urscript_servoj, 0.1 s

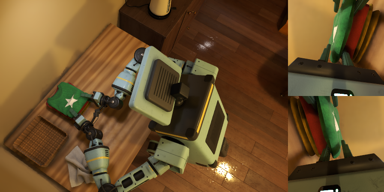R joints 127 -1 -106 89 18 -80 18, 650 97 99, 95 9 -30, 31 -4 95, 34. L joints 109 58 -85 113 15 -33 -15, 663 207 100, 87 -38 -30, -31 4 -95, 34. Torso joints 286. Base. Camera 248 478 1412, 6 -38 -92, -92 -38 10
servoj([2.2200, -0.0171, -1.8511, 1.5569, 0.3178, -1.3878, 0.3082]) # right
rq_move(176) # right
servoj([1.9051, 1.0206, -1.4761, 1.9776, 0.2670, -0.5838, -0.2590]) # left
rq_move(176) # left
set_torso([0.286])
set_base([0.000, 0.000, 0.0000])

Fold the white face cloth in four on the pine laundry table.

servoj([2.2204, -0.0164, -1.8510, 1.5597, 0.3175, -1.3896, 0.3090]) # right
servoj([1.9051, 1.0215, -1.4757, 1.9800, 0.2663, -0.5859, -0.2586]) # left
set_base([-0.042, 0.006, 0.0001])
